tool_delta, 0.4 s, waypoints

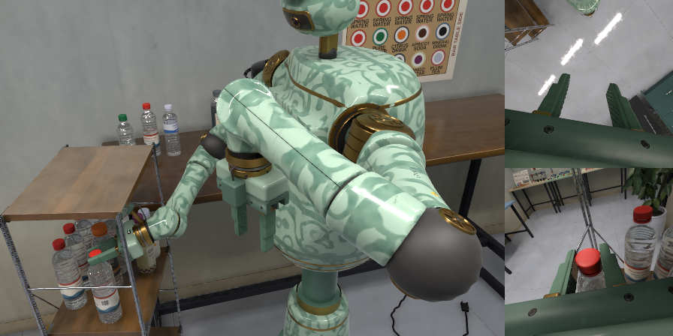R -427 697 845, -91 25 -32, -33 -1 94, 29. L -10 410 541, 1 100 0, 68 -1 -74, 50. Base. Camera 1839, -1 47 88, 100 3 0

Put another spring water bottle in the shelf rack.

R507507522500500500491 L501500500 B500500500
